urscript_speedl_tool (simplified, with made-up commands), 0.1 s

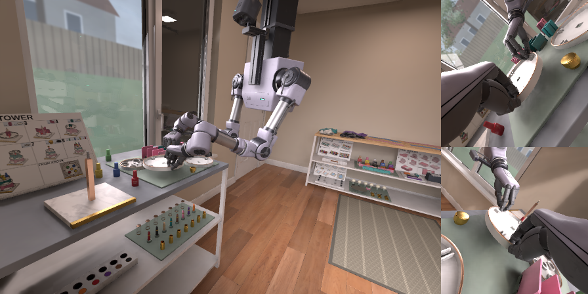R -233 321 1036, -6 93 -37, -17 -37 -91, 0, tips 15 42 123, 21 53 125, 5 53 125, -12 42 56, -28 40 51. L -192 322 867, -42 90 13, 56 37 -74, 0, tips 14 -41 123, 21 -52 125, 5 -54 125, -12 -42 56, -28 -39 51. Base. Camera 390, 2 24 97, 100 -8 0

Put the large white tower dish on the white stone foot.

right: speedl(in_tool([-0.067, 0.120, -0.104, 0.00, 0.00, 0.00]), a=5)
right: rq_move(255)
right: set_thumb([0.000, 0.000, 0.000])
right: set_index([0.000, 0.000, 0.000])
right: set_middle([0.000, 0.000, 0.000])
right: set_ring([0.000, 0.000, 0.000])
right: set_little([0.000, 0.000, 0.000])
left: speedl(in_tool([-0.135, -0.053, -0.098, 0.00, 0.00, 0.00]), a=5)
left: rq_move(255)
left: set_thumb([0.000, 0.000, 0.000])
left: set_index([0.000, 0.000, 0.000])
left: set_middle([0.000, 0.000, 0.000])
left: set_ring([0.000, 0.000, 0.000])
left: set_little([0.000, 0.000, 0.000])
set_base([0.000, 0.000, 0.00])
